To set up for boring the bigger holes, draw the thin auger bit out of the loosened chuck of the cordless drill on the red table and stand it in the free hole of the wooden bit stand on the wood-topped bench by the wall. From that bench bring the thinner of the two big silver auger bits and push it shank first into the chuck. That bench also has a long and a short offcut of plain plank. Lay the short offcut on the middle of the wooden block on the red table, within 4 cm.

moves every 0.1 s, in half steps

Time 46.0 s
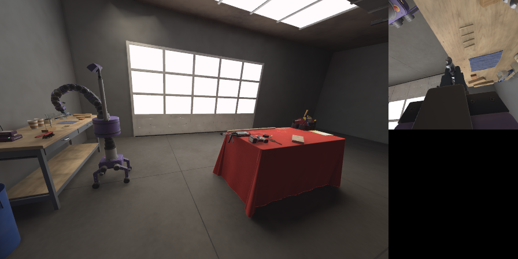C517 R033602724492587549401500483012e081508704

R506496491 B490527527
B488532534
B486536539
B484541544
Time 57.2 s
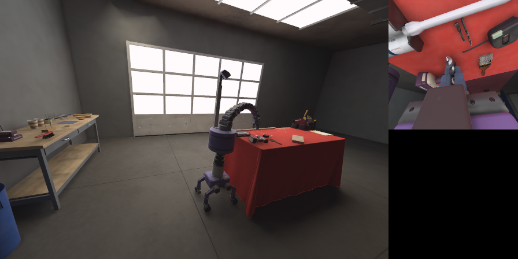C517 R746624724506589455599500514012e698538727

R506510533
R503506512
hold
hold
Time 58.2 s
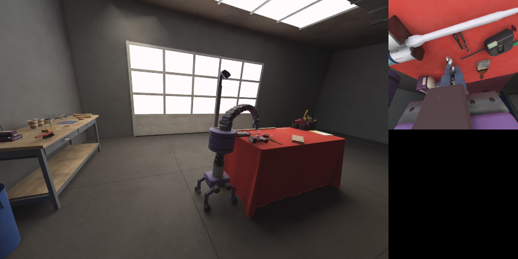C517 R747625729506589455599500514012e698542730

hold
R490514499
R482532500
R475546503502498500500
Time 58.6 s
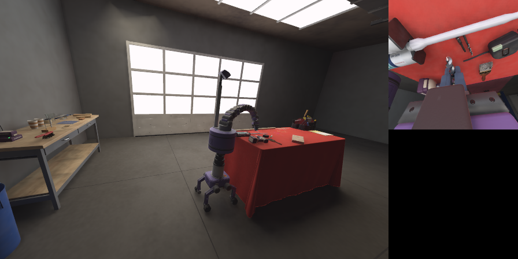C517 R745630729506589455599500514012e698543731

R473552503
R476548499
R486538498
R493530493
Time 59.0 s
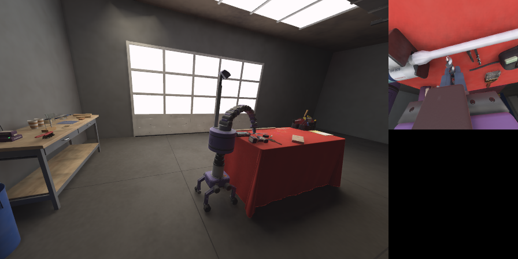C517 R741641730507590456599500515012e697548732

R495524489
R497512492
R498502496
hold
hold
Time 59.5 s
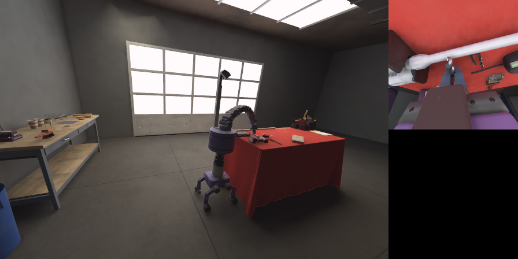C517 R741644729506590456599500515012e698550732

R499496492
R499494488
R501496490
R501500494
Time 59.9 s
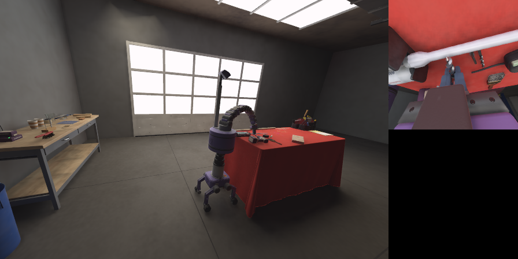C517 R741644727506590456599500515012e698550731

R501504494
R501504492
hold
R498498496
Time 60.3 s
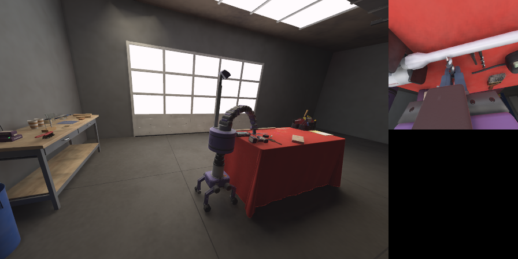C517 R741645727506590456599500514012e698551731

R499498494
R499496490
hold
hold
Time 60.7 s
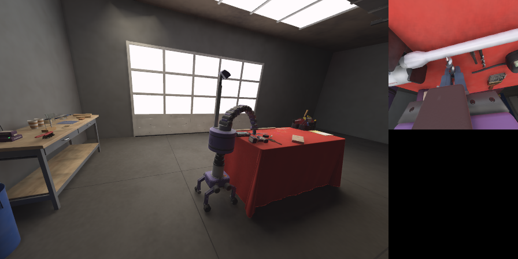C517 R741645726507590456599500515012e698550730

hold
R501498492496500500500
R501500488494502499500
R502502486492502497500
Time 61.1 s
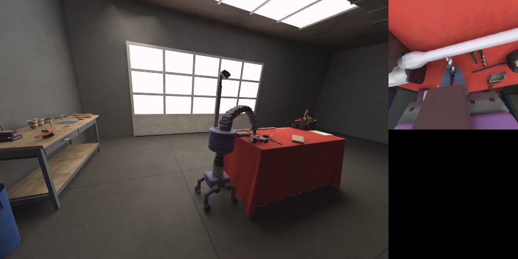C517 R741645725507588454599500514012e698551731

R500502484492500497500
R498502484494500499500
R498500482
R500500482
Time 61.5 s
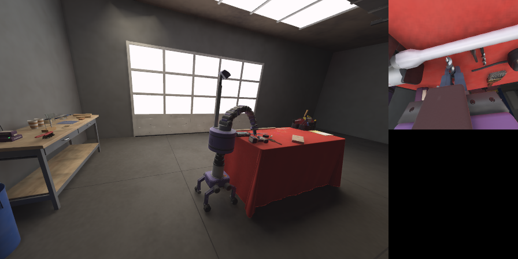C517 R742646723508587451599499515012e698552731

R498498482
R498498482
R498498484
R495498487
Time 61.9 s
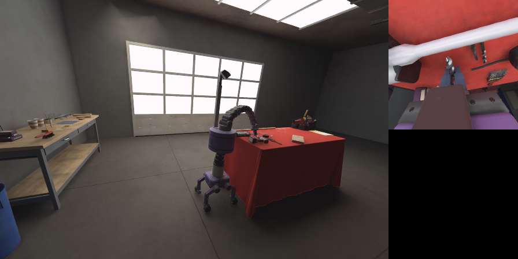C517 R742646721508587451599499515012e699551729

hold
R495498491
R495498491498504502500
hold
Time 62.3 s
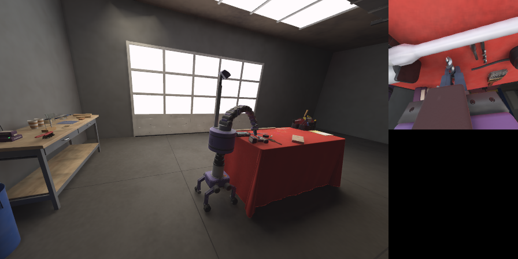C517 R742646721508587451599500515012e699551729

R495498491
R497498488500504500500
R500498484500508502500
R502498480498510502500
